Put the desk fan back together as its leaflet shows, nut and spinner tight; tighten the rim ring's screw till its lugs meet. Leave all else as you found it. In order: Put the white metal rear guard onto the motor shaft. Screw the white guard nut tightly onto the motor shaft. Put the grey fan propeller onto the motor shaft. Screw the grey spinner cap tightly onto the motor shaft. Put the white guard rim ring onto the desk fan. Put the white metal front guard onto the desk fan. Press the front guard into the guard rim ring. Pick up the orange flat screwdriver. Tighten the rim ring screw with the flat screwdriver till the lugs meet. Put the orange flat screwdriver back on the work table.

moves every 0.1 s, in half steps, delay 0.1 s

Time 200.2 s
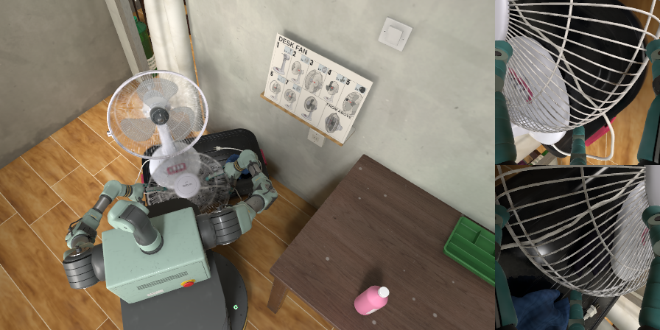C557 R465884475438578497441456567142t500415645i571541646m425541645e517814412 L379886452558577527482545413142t500585645i572459647m425459645e335818370

R488492496t500507503 L514492498t500493503m509499503
R488482496m509501503 L514482496m510499503
R488470492t500507503m509501503 L514470496t500493503
R488456490t500508503m510501503 L514456494t500492503m511499504
R490446488m511501503 L514444494
R490436488t500508503 L516434492t500491503m512499504
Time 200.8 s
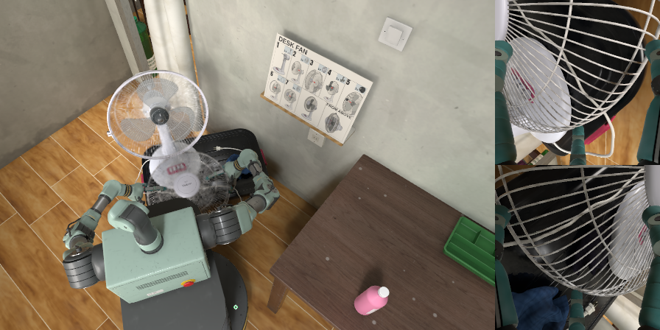C557 R465880474438578497440456567142t500416646i571541646m426541646e522812411 L379882451558577527482545412142t500584646i572459647m426458645e332817368

R490442488t500509503m511501503 L516438492m513500504
R488460490m512500503 Lt500491503
R486478492t500509503 L514476498m513501504
Rt500509503
Rm512499504 Lt500491503m514502504
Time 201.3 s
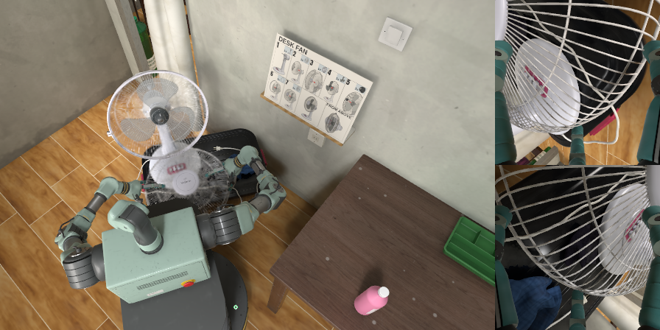C557 R465873473438579497441456567142t500417646i571541646m427542645e526809410 L379874450558577528482545412142t500583646i572459647m427457646e328815366

Rm513499504
Rt500509503 Lm515502505
Rm514498505
Rt500510503 Lm515503505 B499501502
Rm515497505 Lt500490503m516503505 B497502503
B496502504
Lm516504505 B495503505
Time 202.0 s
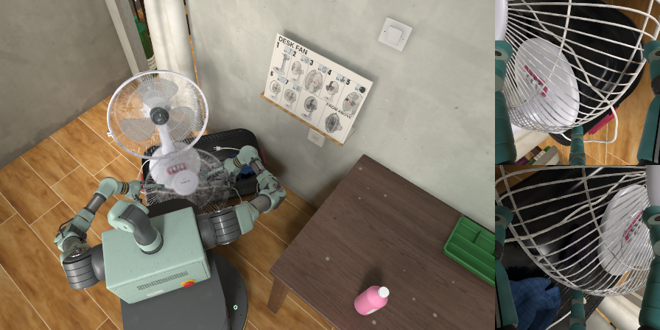C557 R464873472438579496440456567142t500418646i571541646m427542646e525809410 L378874449558577528483545412142t500583646i572459647m427457646e327815364

Rm516497505 Lm517504505 B494504506
Rm516496505 B494504506
Lm517505505 B493504507
Lm517505505 B492505508
Rt500510503m517496505 B492506509
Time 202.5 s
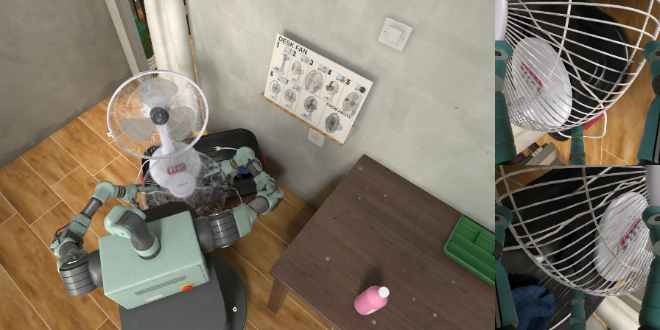C557 R460873469438579495439456566142t500417646i571541646m428542646e522809408 L375874444557577529485545412142t500583646i572459647m428458646e325815358

Rm517495505 Lt500489503m518505505 B492506509
Lt500489504 B491506510
Rt500511504 B491505510
Rm517495505 B491505510
Lm518505506 B491506509
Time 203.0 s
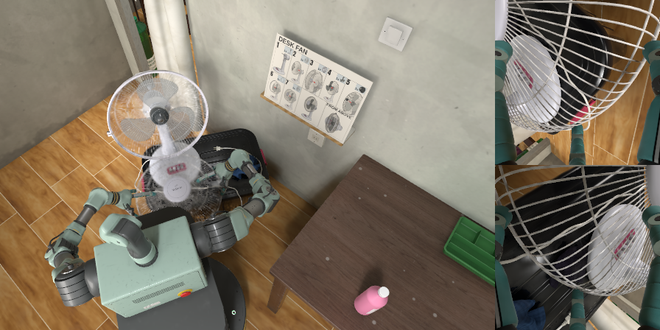C557 R454872465439579493437456563142t500417646i571541646m428542646e518809406 L369874436556577532488545411142t500583646i572459647m428458646e323815349

Rt500512504m517495506 B491506509
Lt500489504 B491505509
B492505509
Rt500512504m518494506 Lt500488503m519506505 B493505508
Rm518494505 B494504507
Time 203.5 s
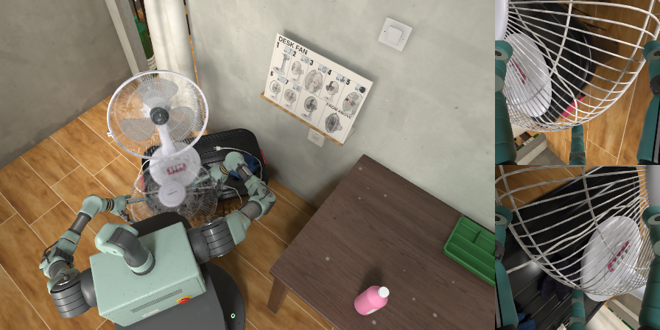C557 R448872460439579491434456561142t500417646i571541646m428542647e514809404 L364874429555577533491545411142t500583647i572459647m428459646e321815340

B494504506
Rt500513504m518494505 B495503505
B496503504
B497502503
hold
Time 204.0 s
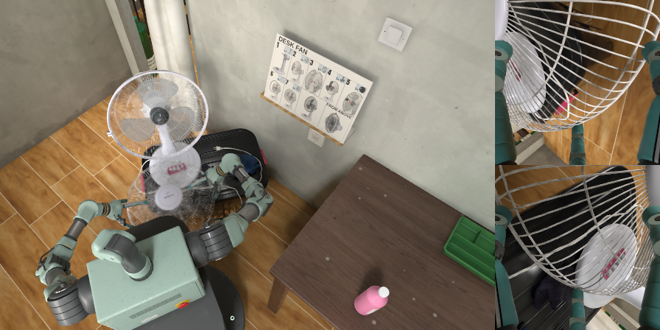C557 R444872457439579490433456560142t500417646i571541646m429542646e512809402 L361874424554577534493545411142t500582646i572459647m429459647e320815335

hold
Rm518493505 B499500501
Rt500514504 B499501502
Lm518504505 B498502503
B496503504
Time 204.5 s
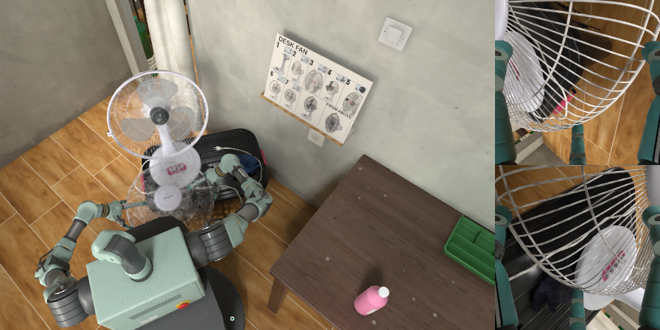C557 R444872457439579490433456560142t500417646i571541646m429542646e511809402 L361874423554577535493545411142t500582646i572459647m429459647e320815334

Lt500490504 B495503505
B495503505
B494504506
B493505508
Rm518492505 B492505509
